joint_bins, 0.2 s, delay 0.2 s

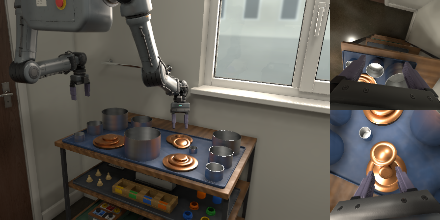R joints 17 7 -16 60 17 -99 -39, 427 -291 83, -37 -22 -90, -53 85 2, 53. L joints -20 -4 8 119 -5 -98 -93, 311 275 189, 0 0 -100, 100 0 0, 94. Torso joints 703. Base. Camera -792 -811 576, 85 43 -29, 46 -89 3

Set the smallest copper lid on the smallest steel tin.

133 125 131 110 125 140 129 144 128 128 128 128 128 128 128 255 128 128 128 128
